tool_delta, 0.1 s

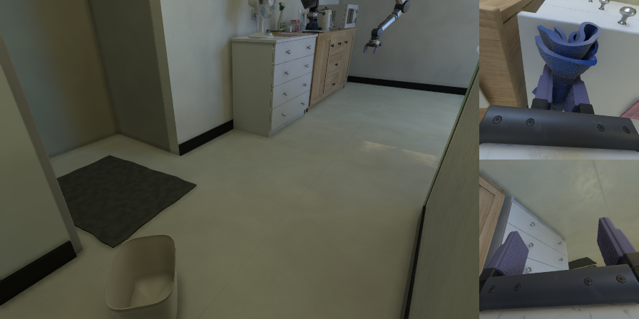R 1229 318 2753, -24 96 -16, 54 -1 -84, 94. L 677 87 2857, -1 100 0, -61 0 -79, 17. Base. Camera 966, 0 47 88, 100 1 0

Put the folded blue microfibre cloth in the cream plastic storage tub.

R500501500 L553528495500501501492 B500500500
